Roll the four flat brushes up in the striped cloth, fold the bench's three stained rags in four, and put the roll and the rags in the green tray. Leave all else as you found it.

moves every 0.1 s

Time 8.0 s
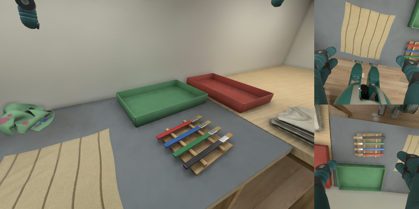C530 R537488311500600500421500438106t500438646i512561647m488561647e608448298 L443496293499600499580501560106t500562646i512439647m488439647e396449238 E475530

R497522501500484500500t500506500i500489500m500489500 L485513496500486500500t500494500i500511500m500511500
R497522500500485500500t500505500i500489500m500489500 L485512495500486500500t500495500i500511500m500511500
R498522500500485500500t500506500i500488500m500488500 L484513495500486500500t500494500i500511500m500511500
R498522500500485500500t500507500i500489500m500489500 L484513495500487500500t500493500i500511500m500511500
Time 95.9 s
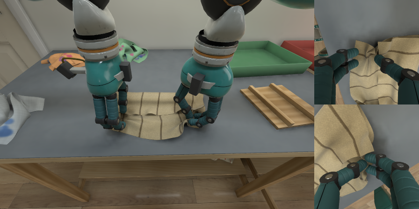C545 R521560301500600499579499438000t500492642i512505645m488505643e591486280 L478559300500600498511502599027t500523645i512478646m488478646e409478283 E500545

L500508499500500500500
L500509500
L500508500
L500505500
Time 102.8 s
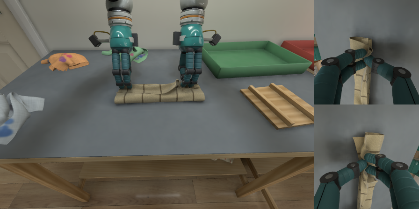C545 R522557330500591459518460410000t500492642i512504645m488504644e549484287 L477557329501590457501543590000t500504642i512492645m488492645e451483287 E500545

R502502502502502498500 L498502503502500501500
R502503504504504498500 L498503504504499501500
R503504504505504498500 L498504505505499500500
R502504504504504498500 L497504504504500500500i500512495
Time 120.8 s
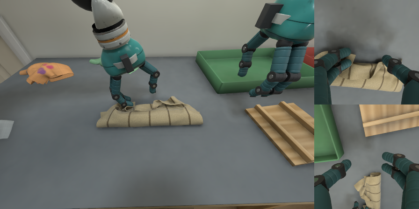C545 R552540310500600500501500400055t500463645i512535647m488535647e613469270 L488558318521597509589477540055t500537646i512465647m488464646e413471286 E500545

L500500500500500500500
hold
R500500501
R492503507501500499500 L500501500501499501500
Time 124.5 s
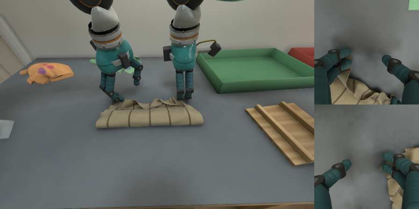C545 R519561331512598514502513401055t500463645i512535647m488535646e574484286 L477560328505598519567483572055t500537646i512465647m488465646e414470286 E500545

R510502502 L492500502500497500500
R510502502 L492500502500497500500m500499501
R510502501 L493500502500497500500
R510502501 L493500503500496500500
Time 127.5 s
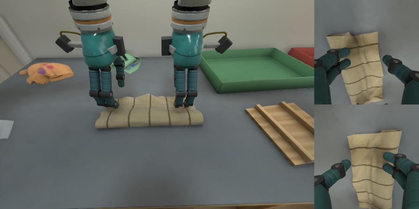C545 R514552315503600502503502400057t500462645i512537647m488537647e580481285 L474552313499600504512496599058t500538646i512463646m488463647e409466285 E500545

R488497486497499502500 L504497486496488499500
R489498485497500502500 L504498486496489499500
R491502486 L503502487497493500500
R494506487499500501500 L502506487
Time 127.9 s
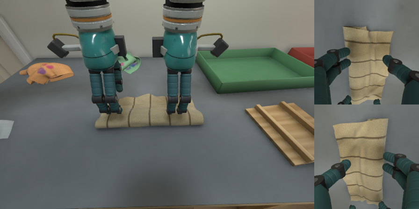C545 R509552308500600499504499400057t500462645i512537647m488537647e579482286 L475551307500600499496501600058t500538646i512463646m488463647e409466285 E500545

R495508487 L502509487
R496508489 L502508489
R497505493 L501504493
hold
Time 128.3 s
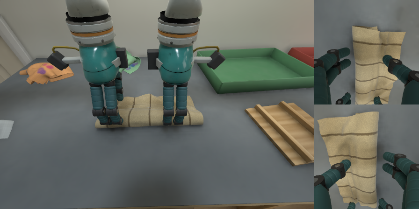C545 R507555304500600498504498400057t500462645i512537647m488537647e578484285 L476554302500600498496502600058t500538646i512463646m488463647e409468285 E500545

hold
hold
R500504501 L500505501
R500509501 L500509501
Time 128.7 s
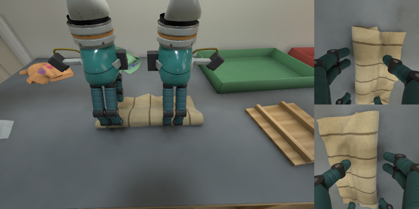C545 R507556304500600498504498400057t500462645i512537647m488537647e578485285 L476555303500600498496502600058t500538646i512463646m488463647e409468285 E500545

R500511500 L500511500
R500510500 L500510500
R500510501 L500510500
R500510501 L500509500
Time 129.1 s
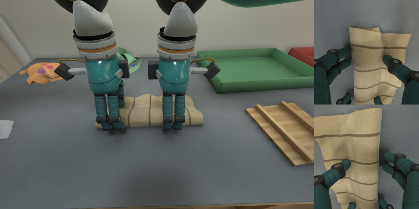C545 R507561304500600498504498400057t500462645i512537647m488537647e578487284 L476560303500600498496502600058t500538646i512463646m488463647e410471285 E500545

R500507501 L500506500
hold
R500500500
hold
Rt500504500i500496500m500496500 Lt500496500i500504500m500504500
Rt500505500i500495500m500495500 Lt500495500i500505500m500505500
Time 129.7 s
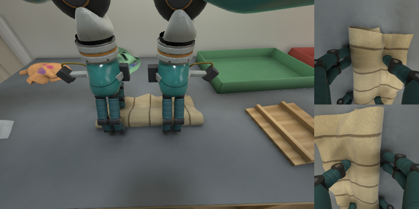C545 R507562304500600498504498400057t500463645i512537647m488537647e577488284 L476561303500600498496502600057t500538646i512463647m488463647e410472285 E500545

Rt500505500m500495500 Lt500495500
Rt500505500i500495500m500495500 Lt500495500i500505500m500505500
Rt500505500i500495500m500495500 Lt500495500i500505500m500505500
Rt500505500i500495500m500495500 Lt500495500i500505500m500505500
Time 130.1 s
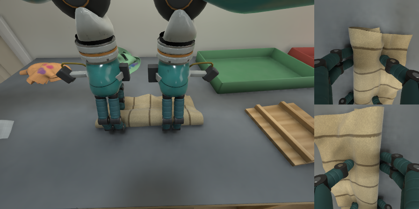C545 R507562304500600498504498400045t500469645i512531647m488531647e577488284 L476561303500600498496502600045t500531646i512469647m488469647e410472285 E500545

Rt500505500i500495500m500495500 Lt500495500i500505500m500505500
Rt500505500i500495500m500495500 Lt500495500i500505500m500505500
Rt500505500i500495500m500495500 Lt500495500i500505500m500505500
Rt500505500i500495500m500495500 Lt500495500i500505500m500505500
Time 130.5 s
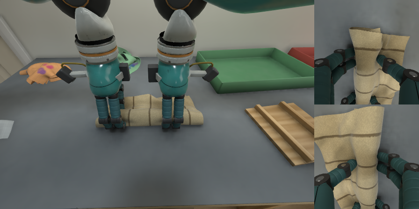C545 R507562304500600498504498400034t500475645i512526647m488525647e577488284 L476561303500600498496502600034t500526646i512475647m488474647e410472285 E500545

Rt500505500i500495500m500495500 Lt500495500i500505500m500505500
Rt500505500i500495500m500495500 Lt500495500i500505500m500505500
Rt500506500i500494500m500494500 Lt500495500i500505500m500505500
Rt500503500 Lt500494500i500505500m500506500
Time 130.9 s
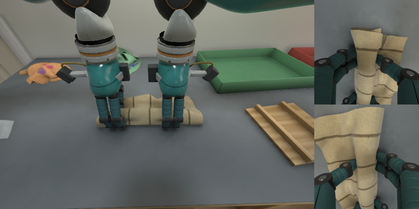C545 R507562304500600498504498400029t500477646i512523647m488522647e577488284 L476561303500600498496502600027t500522646i512478647m488478647e410472285 E500545

Rt500501499i500493499m500493499 Lt500498499i500506499m500507499
Ri500492499m500492499 Li500507499m500508499
Ri500495499m500497499 Li500507499m500503499
Rt500508498i500495498m500496498 Lt500492498i500504498m500505498
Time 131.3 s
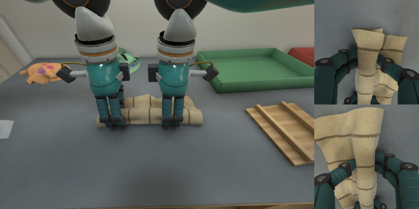C545 R507562304500600498504498400028t500474646i512520648m488519648e577488284 L476561303500600498496502600027t500524646i512480647m488480648e410472285 E500545

Rt500513497i500493497m500493497 Lt500487496i500507497m500507497
Rt500516495i500490496m500490496 Lt500484495i500509496m500510496
Li500509497
hold
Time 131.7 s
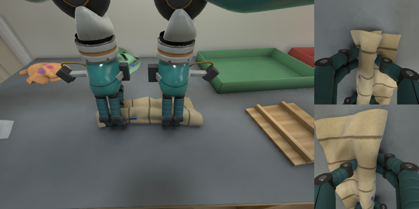C545 R507562304500600498504498400023t500478645i512519646m488518646e577488284 L476561303500600498496502600022t500520645i512481646m488481646e410472285 E500545

hold
hold
hold
hold
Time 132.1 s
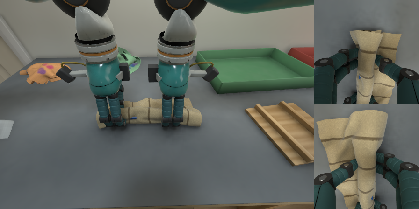C545 R507562304500600498504498400022t500479645i512519646m488518646e577488284 L476561303500600498496502600022t500520645i512481646m488481646e410472285 E500545

R500497501499500500500 L500498501499500500500
R500494501498500500500t500509497i500493498m500493498 L500495502t500489496i500507498m500508498
R500493502t500507498i500495499m500494499 L500493502499500500500t500490497i500506498m500507498
R500492502498500500500t500506499i500496499m500495499 L500493501498500500500t500491498i500505499m500506499
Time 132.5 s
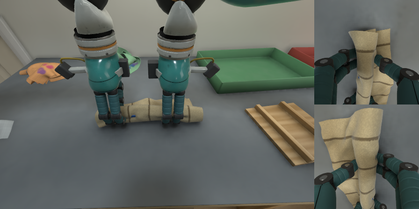C545 R507560305500600497504497400019t500481644i512517646m488517646e577487284 L476559303500600497497503600022t500521646i512481646m488481646e410471285 E500545

R500492501i500497499m500497499 L500493501t500492498
R500492502498500500500t500504499 L500493502499499500500i500504499m500505499
R500492501 L500493502498499500500t500493498
R500493501498500500500 L500493502498500500500
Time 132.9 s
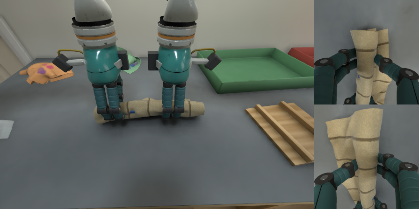C545 R507556305500600494504494400018t500482645i512517646m488517646e577485285 L476556304500600494496506600023t500521646i512481646m488480647e410470285 E500545

R500496500i500498500 Li500504499
L500499500m500505499
hold
Rt500503499
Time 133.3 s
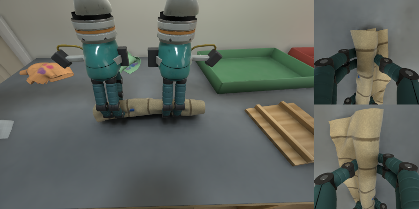C545 R507555305500600493504493400019t500482645i512517646m488517646e577485285 L476555304500600493496507600023t500521646i512481647m488480647e410469285 E500545

R500499500
R501495501499500500500 L502496501
R503491502498500500500 L503491502499500500500
R504490503 L504489503498500500500
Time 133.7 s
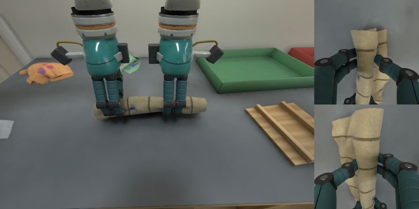C545 R508553306500600492504492400019t500482645i512517646m488517646e577484285 L477553304500600492496508600023t500521646i512481647m488480647e410468285 E500545

R504490503498500500500 L504490503498500500500
R504489503 L504490502498500500500
R504489503498500500500e501490502 L505490503498500500500
R506491504497500499500 L507491505498500500500
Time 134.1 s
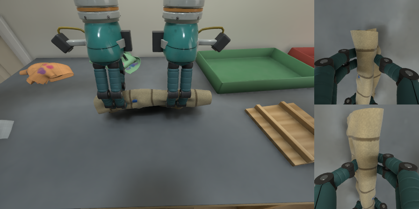C545 R509549307500599489504489401019t500482645i512517646m488517646e579481286 L478548305500599489496511599023t500521646i512481647m488480647e412467286 E500545

R508493507497500500500 L508493507498500500500
R509495508497500500500 L509495507497500500500
R510494508497500500500 L510494508497500500500
R509493508497500500500 L509494508497499500500
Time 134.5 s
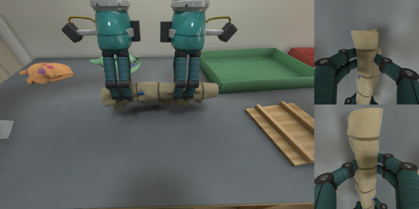C545 R513546310500599485504485401019t500482645i512517646m488517646e580479286 L482545308500599485497515599023t500521646i512481647m488480647e417466287 E500545

R509494508497500500500 L509495508498500500500
R508498509497500500500 L508498509498500500500
R506502510 L507501509497500500500
R505504510498500500500 L505503510497500500500
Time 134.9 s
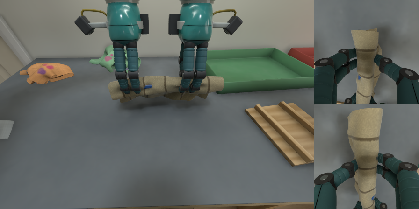C545 R517545314500598481504481402018t500482645i512517646m488517646e580478286 L486544312500598481496519598023t500521646i512481647m488480647e422467289 E500545

R505503509497500500500 L505504510498500500500
R505503509497500500500 L506504510498500500500
R505503510497500500500 L505504509498500500500
R503506511497500500500 L503506510497500500500
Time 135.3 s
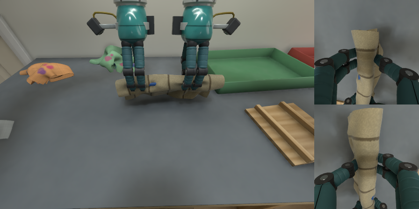C545 R519546318500597476504476403018t500482645i512517646m488517646e578479286 L488546316500597477497523597023t500521646i512481647m488480647e428470290 E500545

R501508512498500499500 L501508511497500500500
R500510512498500499500 L500510511498500500500
R499510512498500500500 L499510512498500501500
R500510512497500500500 L500510512498500501500
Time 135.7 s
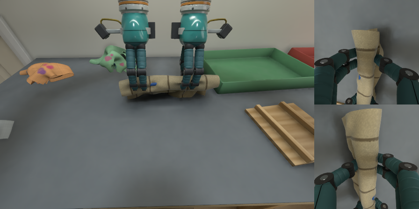C545 R519550323500596473504473404018t500482645i512517646m488517646e572481287 L488550321500596473496527596023t500521646i512481647m488480647e434473290 E500545

R501510512 L500510511498500500500
R500509512498500500500 L499510511498500500500
R499509512 L499510511
R500509512499500500500 L500510512499500500500
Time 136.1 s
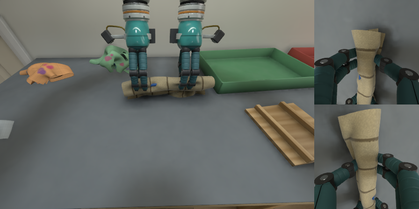C545 R519555328500595469504469405018t500482645i512517646m488517646e563483288 L488554326500595469496531595023t500521646i512481647m488480647e442477289 E500545

R500509513 L500509512
R500508513499500500500 L500509512499500501500
R499507512 L499509511499500501500
R500505507 L500506506
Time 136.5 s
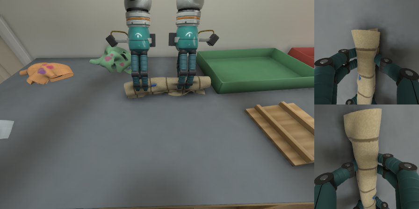C545 R519558333500594467504467406018t500482645i512517646m488517646e551484287 L488558331500594467496533594023t500521646i512481647m488480647e455482287 E500545

L500502502
R500500501
hold
hold
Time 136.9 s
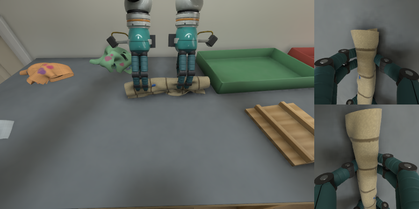C545 R519559333500595468504468405018t500482645i512516646m488517646e550484287 L488558332500595467496532595023t500521646i512481647m488480647e457482286 E500545

hold
R500501500 L500501501
R500503501501500500500 L500503501501500500500
R500504501 L500504501
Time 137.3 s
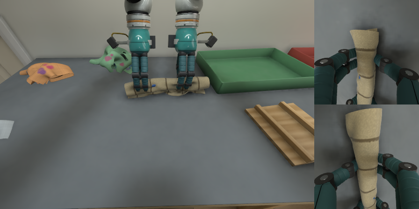C545 R519560334500595469504469405018t500482645i512517646m488517646e550484287 L488559332500595468496532595023t500521646i512481647m488480647e457482286 E500545

R500503501 L500503501501500500500
L500503501
hold
Rm500496499
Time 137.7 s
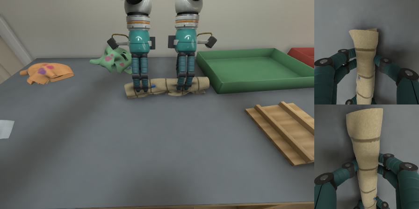C545 R519560334500595469504469405019t500482644i512518646m488518646e549485287 L488560332500595469496531595023t500520646i512480647m488480647e458483286 E500545

hold
R501502501 Lt500494498i500504499
Rt500501500i500499499m500498499 Lt500496498i500503499m500504499
Rt500496501i500503500m500502500 Lt500501499i500499499m500500499
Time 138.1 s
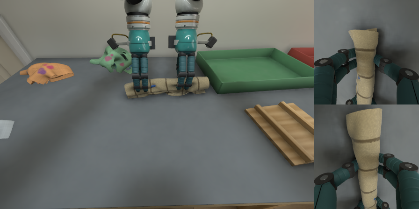C545 R519560334500595469504469405019t500483644i512519646m488519646e549485287 L488560333500595469496531595023t500520646i512480647m488479647e458483286 E500545

Rt500492501i500506500m500506500 Lt500505500i500496500m500496500
Rt500491501i500506500m500506500 Lt500506500i500496500m500496500
Rt500492501i500505500m500505500 Lt500506500i500496500m500496500
Rt500496500
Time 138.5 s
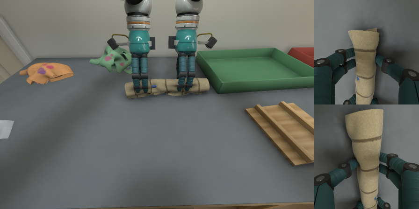C545 R519560334500595469504469405033t500475645i512525647m488525647e549485287 L488560333500595469496531595032t500525645i512475647m488475647e458483286 E500545

Ri500501500m500501500 Lt500504500i500499500m500499500
Rt500496500i500503500m500503500 Lt500506500i500498500m500498500
R499500499501500500500t500490500i500508500m500507500 L500500500501500500500t500512500i500492500m500493500
R499499499502500500500t500488501m500507500 L500499500502500500500t500513500
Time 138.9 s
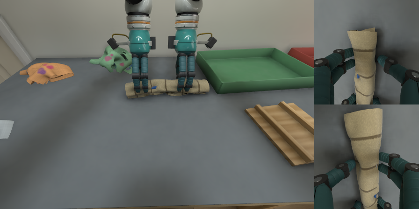C545 R519560334500595470504470405043t500469645i512529647m488529647e550485287 L488560333500595470496530595042t500531645i512471647m488471647e456482287 E500545

R501499500502500500500t500489501 L500499500502500500500t500512501i500494500m500494500
R500500500502500500500 L500500500502500500500t500509501
R500500500502500500500t500495500 L500500500502500500500
R500500499502500500500t500494500i500503500m500504500 L500499500502500500500t500508500i500497500m500496500
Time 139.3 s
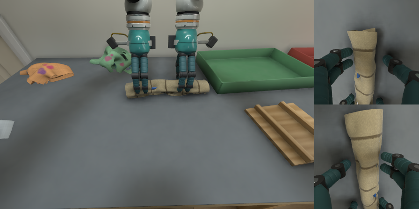C545 R519560334500596473504473404054t500462646i512533647m488533647e555485287 L488559333499596473496527596054t500538645i512467647m488467647e451481288 E500545

R500496499503500500500 L500496500503500500500
R501492499504500500500m500503500 L500492500504500500500t500504500i500497500m500497500
R500489499505500501500t500502500 L500489499505500500500t500496500
R500490498504500501500t500504500 L500489498505500500500t500494500
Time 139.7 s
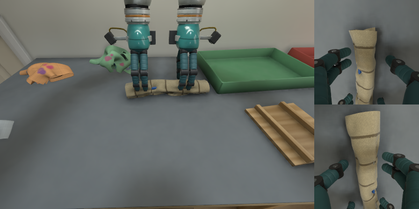C545 R519556334500598480504480402060t500459646i512535647m488536647e563483288 L488556332499598480496520598060t500542645i512464647m488464647e443477289 E500545

R500490498504500500500t500505500e514491501 L500490499504500499500t500494500
R500490498504500500500 L500490499504500499500
R500486497505500500500 L500486497505500500500
R500484493505500500500 L500483493505500500500
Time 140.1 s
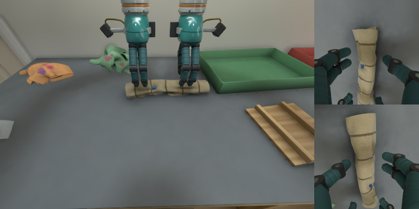C545 R519551333500599487504487401056t500463646i512535647m488536647e569479288 L488550331500599487497513599056t500538645i512464647m488464647e436472290 E500545

R500481492506500500500 L501481492506500500500
R501482492506500500500 L501481493506500500500
R500482492506500501500 L500481493506500500500
R500482493505500501500 L500482493505500500500
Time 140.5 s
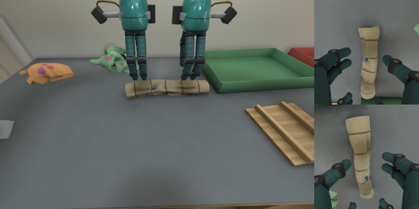C545 R519543330500600496504496400056t500463646i512535647m488536647e578475287 L488542328500600496497504600056t500538645i512464647m488464647e429465290 E500545

R500487495503500500500 L500488495503500500500
L500495498
hold
hold
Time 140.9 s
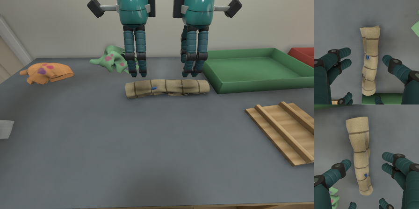C545 R519541329500600498504498400056t500463646i512535647m488536647e580473287 L488540327500600498496502600056t500538645i512464647m488464647e427463290 E500545

hold
B499502500
B499505500
B499509500
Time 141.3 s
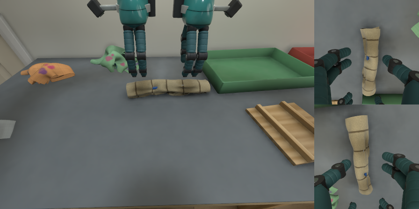C545 R519540329500600498504498400056t500463646i512535647m488536647e580473287 L488540327500600498496502600056t500538645i512464647m488464647e427463290 E500545

B498514500
B497518500
B497522500
B496525500
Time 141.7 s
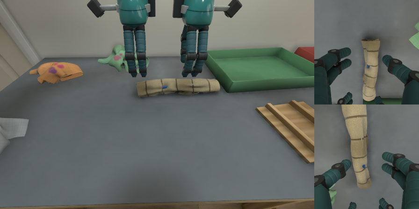C545 R519540329500600498504498400056t500463646i512535647m488536647e581473287 L488540327500600498496502600056t500538645i512464647m488464647e428463290 E500545

B495528500
B495530500
B495532500
B495535500
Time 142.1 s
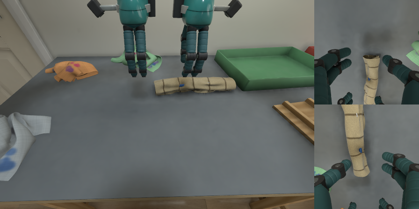C545 R519540329500600498504498400056t500463646i512535647m488536647e582473287 L488540327500600498496502600056t500538645i512464647m488464647e429463290 E500545

B495536500
B494537500
B494538500
B494538500
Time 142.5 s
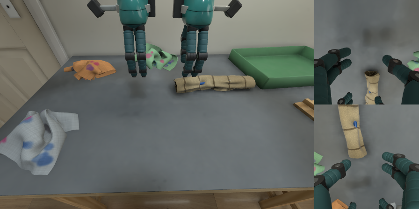C545 R519540329500600498504498400056t500463646i512535647m488536647e582473287 L488540327500600498496502600056t500538645i512464647m488464647e429463290 E500545

B494537500
B494535500
B495534500
B495532500
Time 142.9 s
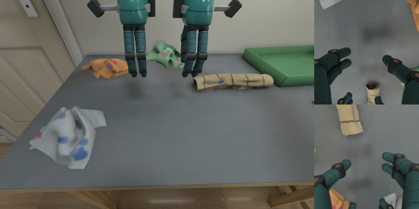C545 R519540329500600498504498400056t500463646i512535647m488536647e582473287 L488540327500600498496502600056t500538645i512464647m488464647e429463290 E500545

B495530500
B496527500
B497524500
B497520500
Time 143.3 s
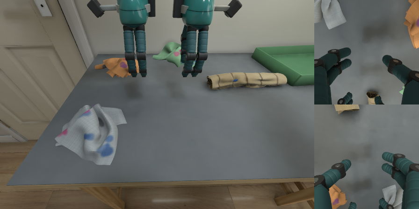C545 R519540329500600498504498400056t500463646i512535647m488536647e581473287 L488540327500600498496502600056t500538645i512464647m488464647e428463290 E500545

B497517500
B498513500
B499509500
hold
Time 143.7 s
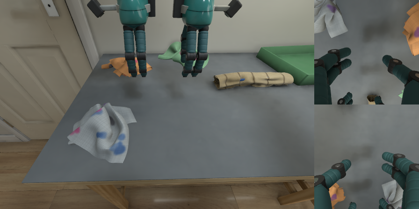C545 R519540329500600498504498400056t500463646i512535647m488536647e580473287 L488540327500600498496502600056t500538645i512464647m488464647e428463290 E500545

hold
hold
hold
hold
